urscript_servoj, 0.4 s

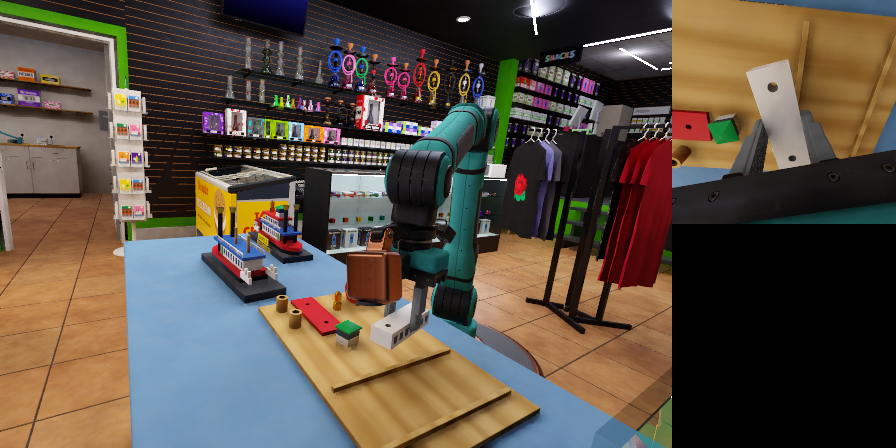R joints -25 10 97 0 72 13, 688 295 90, 0 1 -100, -20 98 1, 37. Camera 1092 627 344, -59 -78 -21, -80 59 7
servoj([-0.4369, 0.1815, 1.6906, 0.0073, 1.2629, 0.2307])
rq_move(169)

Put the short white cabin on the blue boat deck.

servoj([-0.2661, 0.1335, 1.6895, 0.0046, 1.3123, -0.2689])
rq_move(194)
